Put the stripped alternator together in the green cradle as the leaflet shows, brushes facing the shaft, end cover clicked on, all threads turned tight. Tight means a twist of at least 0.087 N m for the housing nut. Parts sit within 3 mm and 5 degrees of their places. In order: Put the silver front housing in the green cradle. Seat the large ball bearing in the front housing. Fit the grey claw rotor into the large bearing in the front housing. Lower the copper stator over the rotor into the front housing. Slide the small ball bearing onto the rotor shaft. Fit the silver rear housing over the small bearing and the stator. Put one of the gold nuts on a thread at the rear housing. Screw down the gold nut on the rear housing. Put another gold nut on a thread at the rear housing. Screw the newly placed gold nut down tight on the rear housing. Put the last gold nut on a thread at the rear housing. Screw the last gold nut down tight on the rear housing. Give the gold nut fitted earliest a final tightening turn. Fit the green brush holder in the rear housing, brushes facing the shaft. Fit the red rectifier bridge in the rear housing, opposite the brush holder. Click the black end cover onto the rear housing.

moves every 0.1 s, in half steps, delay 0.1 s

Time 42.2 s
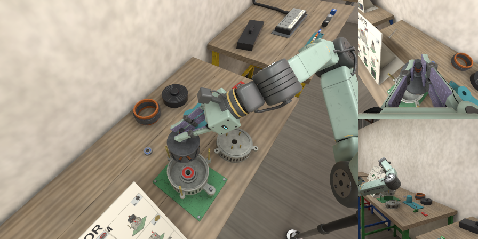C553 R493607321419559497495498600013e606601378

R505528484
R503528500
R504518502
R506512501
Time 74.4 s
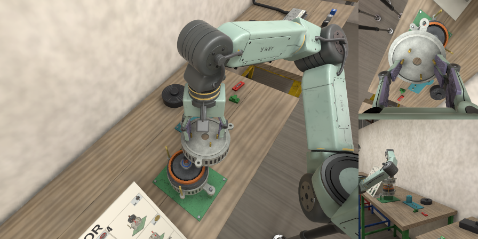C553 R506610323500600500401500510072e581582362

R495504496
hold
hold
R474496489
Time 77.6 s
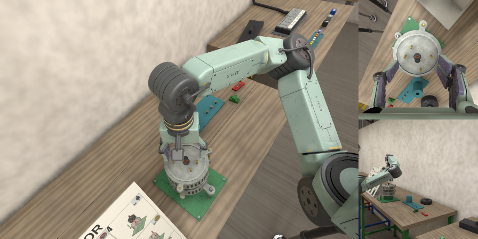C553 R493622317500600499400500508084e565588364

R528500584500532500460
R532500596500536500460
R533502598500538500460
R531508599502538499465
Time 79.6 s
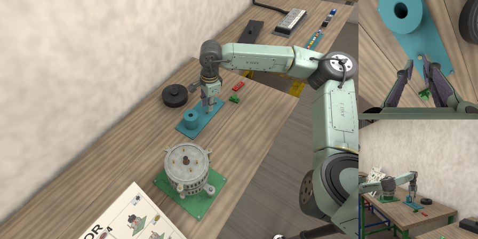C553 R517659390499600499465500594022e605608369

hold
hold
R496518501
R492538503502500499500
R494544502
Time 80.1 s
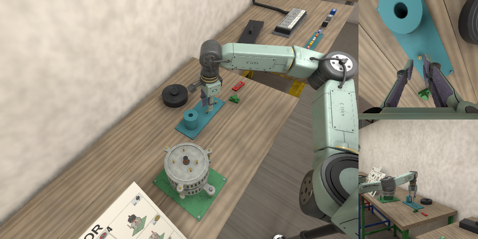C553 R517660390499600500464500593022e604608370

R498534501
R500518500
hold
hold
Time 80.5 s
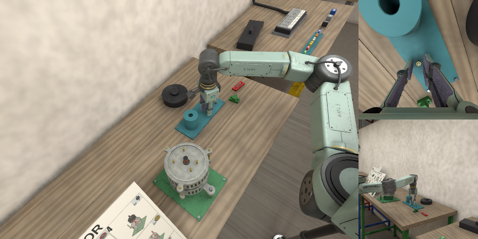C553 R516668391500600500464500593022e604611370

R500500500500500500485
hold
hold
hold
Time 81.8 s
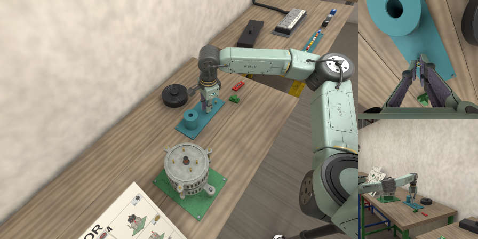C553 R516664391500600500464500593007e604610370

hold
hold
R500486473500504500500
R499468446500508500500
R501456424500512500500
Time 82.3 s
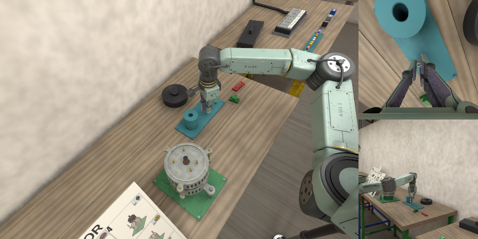C553 R516662387500600500466500594006e604609370

R502452416499514498500
R501450412499514498500
R500448410500514500500
R500450410498516501500
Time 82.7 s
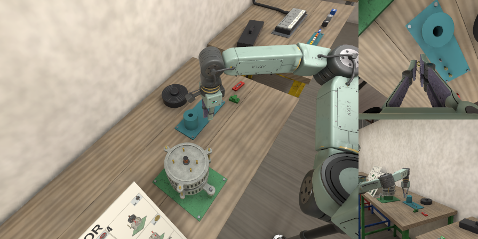C553 R516652370500600501475499597006e606601367

R499450408497516500500
R500450410497514500500
R500448410497514500500e482484499
R500448410497516500500e477488502
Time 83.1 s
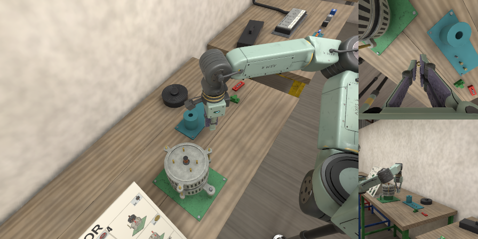C553 R516643353500600501485499599006e605593364

R500450410499516498500e475476496
R500452413499514498500e466480498
R498452414498514501500e466480498
R499460431498512501500e471476494
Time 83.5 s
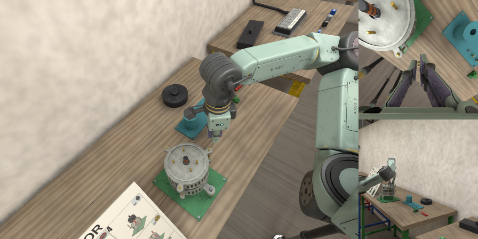C553 R516631332500600501497499600006e600589363

R500470450499508498500e474486499
R501486474e482500503
Re492504503
hold
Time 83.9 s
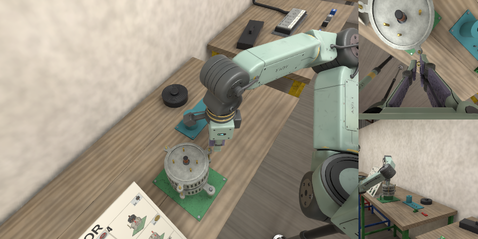C553 R516626323501600501502499600006e594586363

hold
R484504502498502501500
R470508503
R471512502e474506509
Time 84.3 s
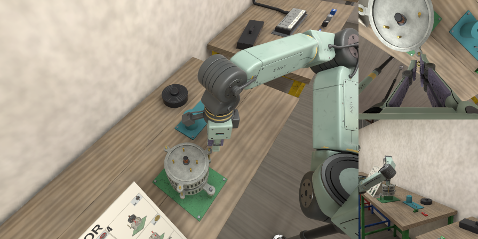C553 R514626324500600500502500600006e594586363

R483512500e478518514
R491512502e486526518
R496512501e486526515
R500512500
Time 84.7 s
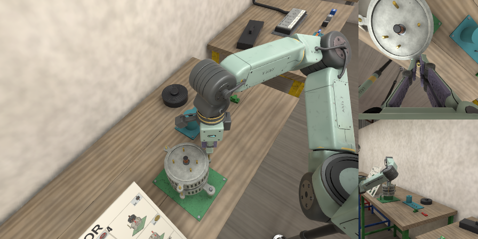C553 R511629324500600499502501600006e588589365

R500512500500508500500
R500508500500548500500e511490494
R498502501500592500500e510486493
R498502501500618500500e506490495
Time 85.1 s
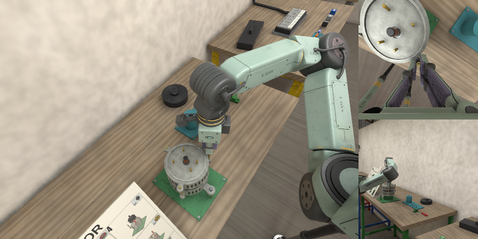C553 R511630324500600500524500597006e588590366

R498502501500622500500e503496498
R498504501500622500500e502500499
R498504501500624500500e500502500
R500502503500624500500e501502502
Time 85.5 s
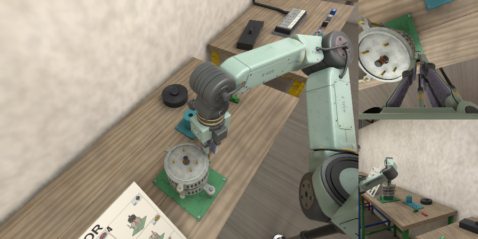C553 R511630324500600500590501543006e589588365

R500502503500622500500e501502502
R500502503500620500500e508486491
R500502503500614500500
R500502503500576500500
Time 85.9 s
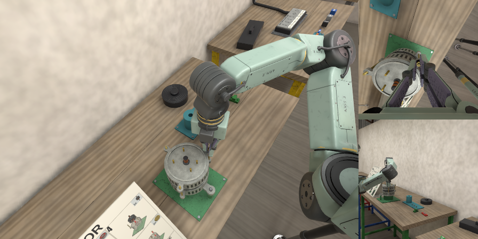C553 R511630324500600500591500459006e590587365

R498502501500530500500
hold
hold
R498502501500500500505
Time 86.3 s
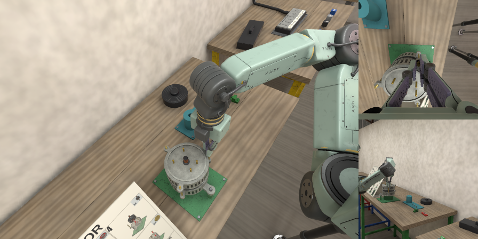C553 R511630324500600500579500439006e593582361

R498500501500492500510e496510508
R500496500500450500500e482534523
R502492499500404500500
R502492499500384500500e457570539
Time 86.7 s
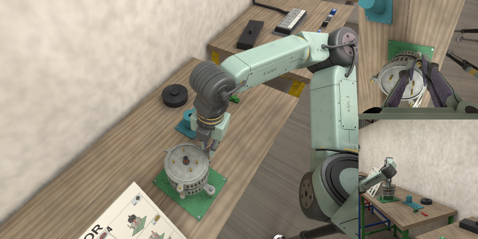C553 R511630324500600499591500459016e591585363

R500496500501378502500e458566534
R499500498501380502500e476536518
R500502497500380500500e491510504
R502504499502378499500e501502502
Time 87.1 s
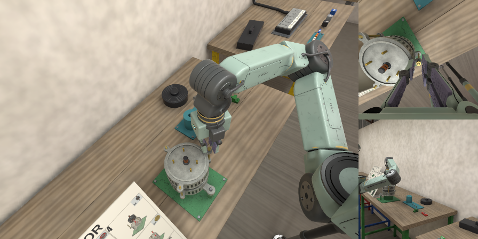C553 R511629324499600500590501543016e584597370

R500508500500378500500e502500499
R500508500500380500500e504498499
R502506499500384500484e503502500
R502506499500426500500
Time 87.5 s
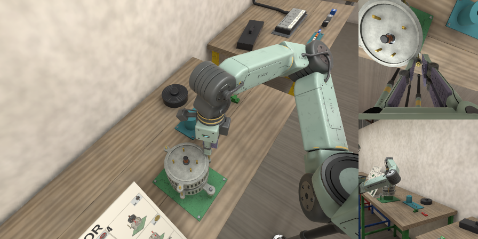C553 R511630324500600499525501597016e584597370

R499502498500470500500e500500500
hold
hold
hold
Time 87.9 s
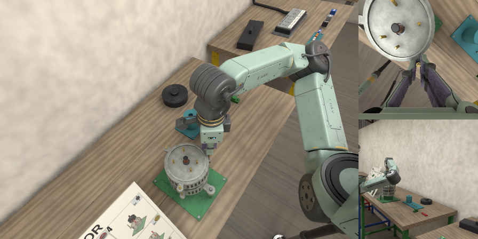C553 R511631324500600499502501600008e584597370

hold
hold
R500498500501508502500
R498498501500550500500
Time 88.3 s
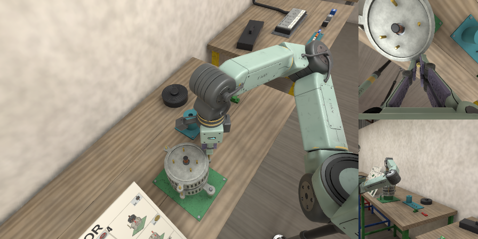C553 R511631324500600500502500600006e584597370

R498500501500594500500
R498500501500618500500e529452476
R498500501500622500500e512480489
R498500501500622500500e504496499
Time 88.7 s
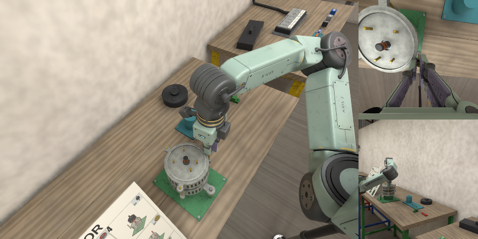C553 R511631324500600500563500577006e589589366

R498500501500620500500e502498499
R500500503500622500500e502498499
R500500503500622500500e503496498
R500500503500624500500e505494496
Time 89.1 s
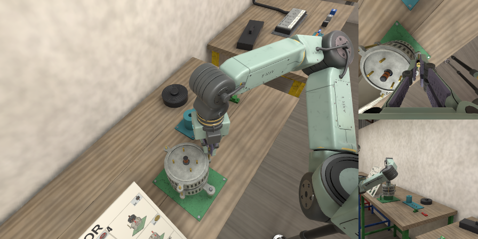C553 R511631324500600500600500501006e589588365

R500500503500614500510e512480489
R500500503500574500500
R500498500500520500500
R502492499500456500500
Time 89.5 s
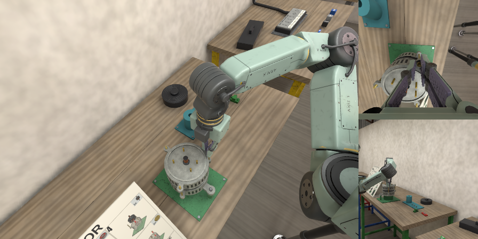C553 R511631325500600500580500440014e591585363

R502490499500406500500e467556532
R500492500500384500500e456572538
R499496498500380500500e468548524
R500500500501378502500e488516507
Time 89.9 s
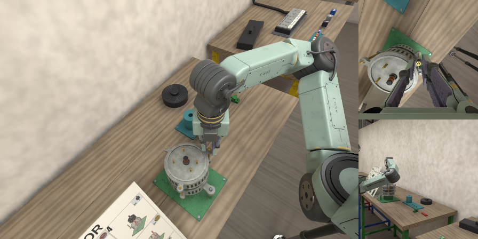C553 R511629324499600499600501502016e586594368

R502502499503380500500e500500500
R502504499502378499500e500498500
R500506500500378500500e498504501
R500508500500380500500e500506503
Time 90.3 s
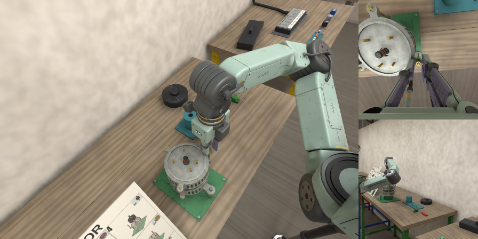C553 R511629324500600500563500578016e584596369

R502508499500386500500e503502500
R502506499500424500500e503500500
R500502500
hold
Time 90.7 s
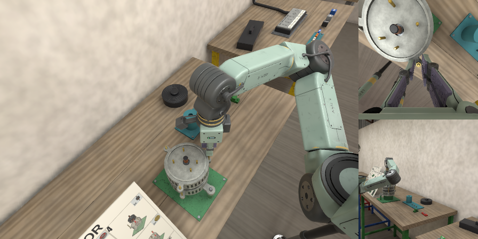C553 R511631324500600499502501600016e584597370

R500500500500500500500
hold
R500500500500500500484
hold
R499502498500508500500
R499502498500550500500
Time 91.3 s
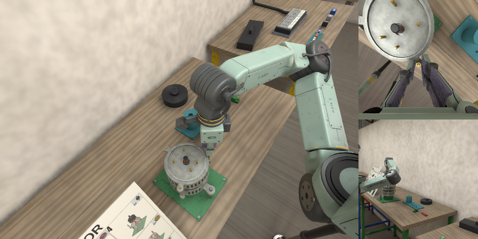C553 R511631324500600499502501600012e584597370

R497500500500594500500
R498500501500616500500e528452474
R498500501500620500500e512480489
R498500501500622500500e502494496
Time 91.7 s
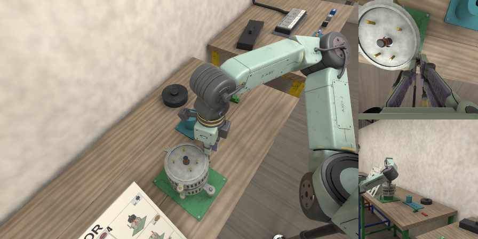C553 R511631324500600500554501584007e589589366

R498500501500622500500e495506504
R498500501500620500500e495508504
R500500503500622500500e502494496
R500500503500622500500e507488492
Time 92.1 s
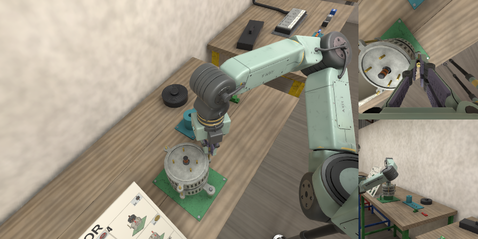C553 R511631324499600500599501512006e589589366

R500500503500612500510e514474485
R500500503500572500500
R500498500500520500500
R502494499499456498500
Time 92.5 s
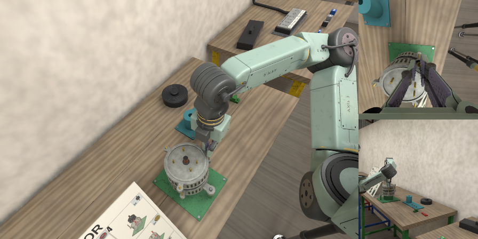C553 R511631325499600500581501441011e592585363

R502490499500406500500e467556532
R500492500502384499500e453570537
R499496498502380499500e462550526
R499500498500378500500e481524512
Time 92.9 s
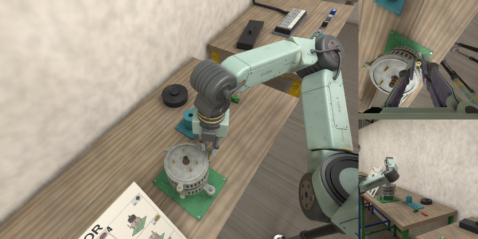C553 R511629324499600499600500490016e586594368

R502502499501380502500e498508504
R503504500501378502500e500508503
R500506500500378500500e500506503
R500508500500378500500e499500498
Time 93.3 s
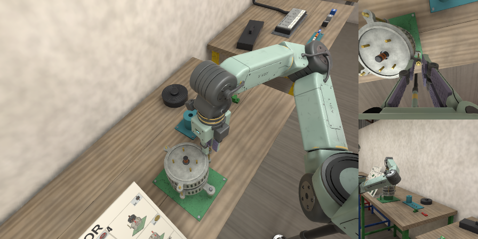C553 R511629324499600500571501571016e584598370

R502506499500386500484e508492497
R500506497500426500500e508490497
R499504498500478500500
R500502500500544500500
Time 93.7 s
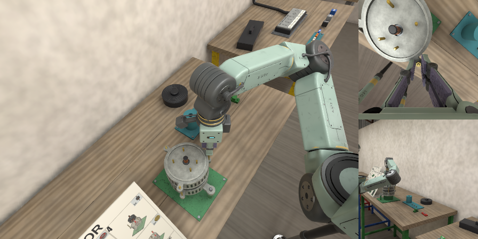C553 R511631324500600499504501600010e584597370

R498500501500594500500
R498500501500620500500e526454475
R498500501500620500500e507486490
R498500501500620500500e499500498
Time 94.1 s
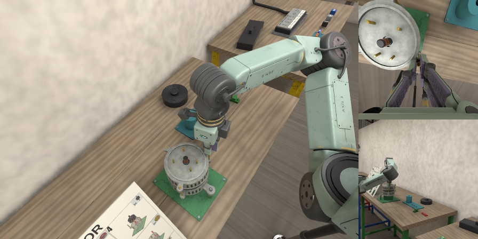C553 R511631324500600499555501583007e589589366

R498500501500624500500e497500500
R498500501500622500500e497498500
R500500503499624498500e506490495
R500500503499622498500e507488492
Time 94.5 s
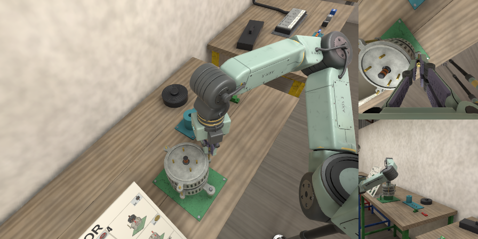C553 R511631324499600500599501512006e589589365

R500500503499612498510e514474485
R500500503500574500500
R500498500500522500500
R502494499500456500500
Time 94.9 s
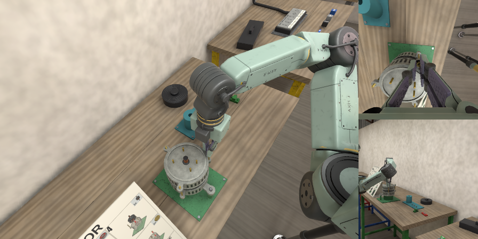C553 R511631325499600500581500441009e592584363

R503490498500406500500e465558534
R503490498500382500500e454572539
R500496500502378499500e463554527
R500500500502380499500e481524512
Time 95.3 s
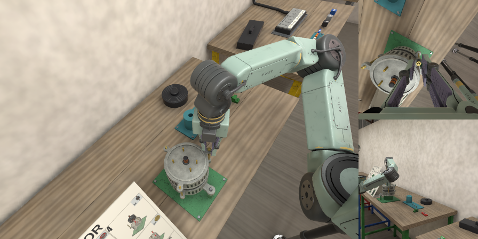C553 R511629324499600499600501491016e586594368

R500502497502380499500e492506503
R500504497500380500500e498504501
R500506500500378500500e501504502
R500506500500380500500e503500500
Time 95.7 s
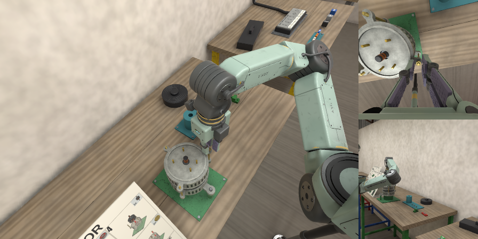C553 R511630324500600500570500571016e584597370

R500506500500386500500e506494498
R500506500500428500500e508492497
R500502500500470500500
hold
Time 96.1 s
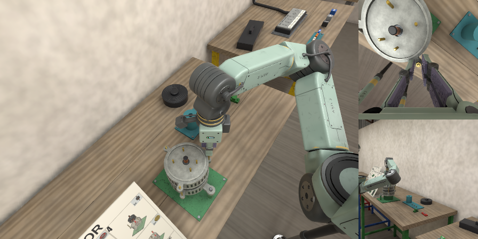C553 R511631324500600499505501600016e585596369

hold
R502500499500502500484
R502502499500510500500
R499502498500548500500
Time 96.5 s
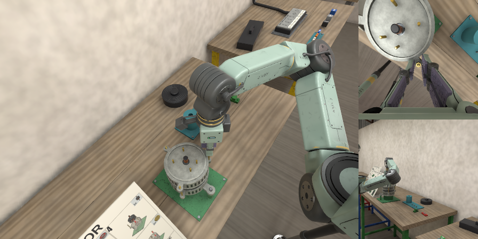C553 R511631324500600499502501600015e585596369

R499500498500592500500
R497500500500618500500e528456477
R498500501500620500500e508486491
R498500501500622500500e500500500
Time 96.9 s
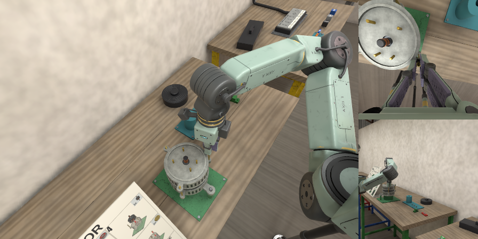C553 R511631324500600500554501584007e589588365

R498500501500622500500e498500501
R498500501499622498500e500498500
R500500503500624500500e503498498
R500500503500620500500e505492494
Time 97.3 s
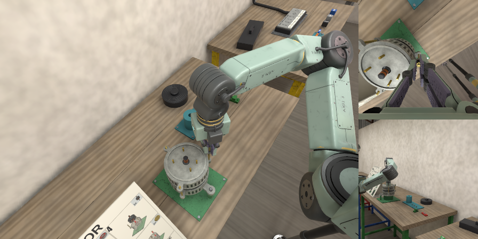C553 R511631324500600499599500511006e589588365

R501500502500614500510e516470481
R500498500502574499500
R500498500502522499500
R500494500500456500500
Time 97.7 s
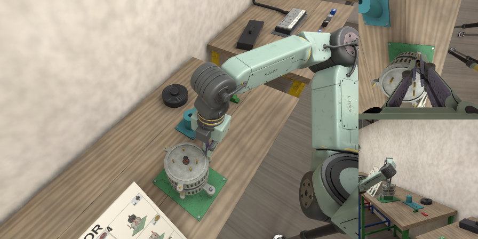C553 R511631324499600500581501441008e592584362

R503490498499406498500e466556535
R502492499500382500500e453574540
R500498500502378499500e463554527
R500500500503380500500e481524512
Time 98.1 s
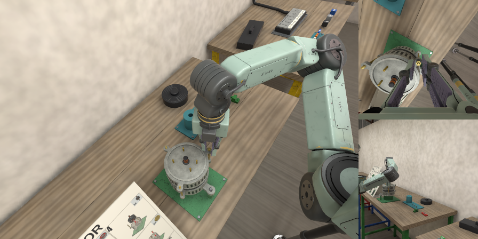C553 R511629324499600499600501491016e587593368

R500500497502380499500e492504503
R500504497500378500500e498504501
R500508500500378500500e501504502
R501506502500378500500e503502500
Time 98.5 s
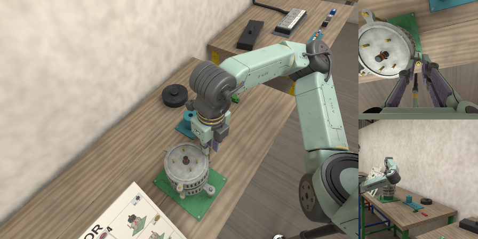C553 R511630324500600500571500570016e584597370

R502506499500388500484e506494498
R500506497500426500500e508492497
R499502498500480500500
R500502500500544500500
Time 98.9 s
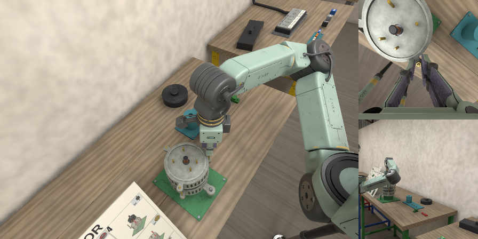C553 R511631324500600499504501600012e585596369

R499500498500594500500
R498500501500616500500e525456476
R498500501500620500500e507488492
R498500501500622500500e497506502
